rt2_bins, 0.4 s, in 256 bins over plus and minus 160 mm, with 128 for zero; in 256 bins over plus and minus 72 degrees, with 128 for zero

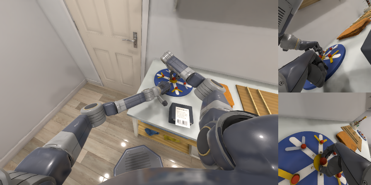R 589 -416 37, 0 0 -100, -10 -99 0, 27, tips 15 24 125, 24 66 126, 7 67 125, -10 43 56, -22 42 51. L 490 -323 20, 25 -48 -84, -40 74 -54, 0, tips 21 -44 80, 17 -49 125, 6 -43 74, -10 -40 66, -22 -38 60. Base. Head -12 53. Camera 105 -16 583, 59 -13 -80, -21 -98 0

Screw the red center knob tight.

0 128 129 128 128 128 212 180 128 129 128 128 130 128 128 129 128 128 126 131 128 127 131 128 128 128 128 128 128 255 128 128 128 128 129 127 128 128 128 128 128 128 128 128 128 128 128 128 128 128
